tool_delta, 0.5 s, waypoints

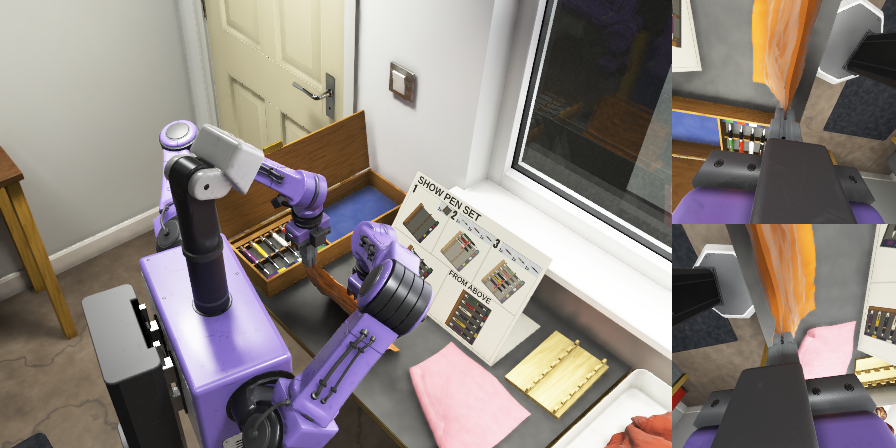R 77 1129 982, 0 100 0, 78 0 62, 2. L -61 1129 1145, 0 100 0, -76 0 -65, 3. Base. Camera 1309, 0 66 75, 100 0 0

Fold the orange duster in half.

R502582503500500499498 L500418502500500501502
